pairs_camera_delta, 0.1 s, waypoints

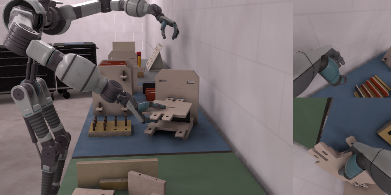R 73 61 1396, 99 -12 8, 9 94 33, 7, tips 21 44 153, 33 70 154, 8 72 154. L 161 -440 2161, -6 97 -21, -99 -3 16, 42, tips 21 -27 153, 34 -89 154, 9 -89 154. Base. Camera 565, -1 -96 -26

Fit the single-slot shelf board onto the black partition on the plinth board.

R: position x=+5 y=-3 z=+10 rotation rx=+0.3 ry=-0.1 rz=-0.2 grip=-7 thumb thumb_x=+5 thumb_y=+25 thumb_z=-9 index index_x=-2 index_y=-11 index_z=-4 middle middle_x=-1 middle_y=-15 middle_z=-7 | L: position x=+0 y=-1 z=+0 grip=-1 thumb thumb_x=+0 thumb_y=+0 thumb_z=+0 index index_x=+0 index_y=+0 index_z=+0 middle middle_x=+0 middle_y=+0 middle_z=+1 | base forward=+0 left=+0 turn_left=+0.0
